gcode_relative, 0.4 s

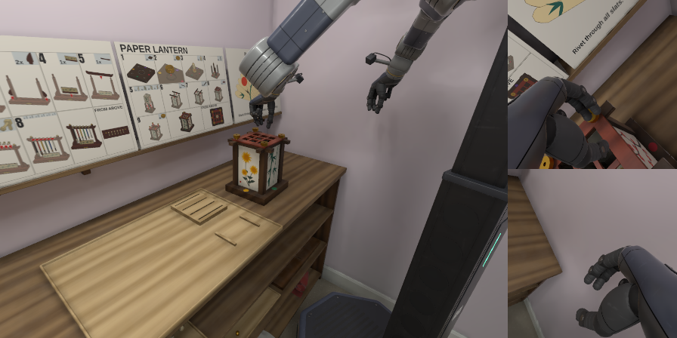R 303 -198 328, 0 0 -100, 83 -56 0, 34, tips 15 23 125, 24 71 126, 6 71 125, -10 40 67, -21 39 60. L 533 143 256, -1 -1 -100, -99 -11 1, 35, tips 15 -22 125, 24 -72 125, 6 -71 126, -10 -40 66, -21 -39 60. Base. Camera -256 693 498, 76 -49 -41, -53 -85 3

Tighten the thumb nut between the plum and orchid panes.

T1 G91 G1 X0.0 Y-0.3 Z-0.1 A0.0 B0.0 C0.0 S33.8
T2 G91 G1 X17.5 Y7.4 Z-1.4 A0.3 B-0.2 C40.9 S35.1
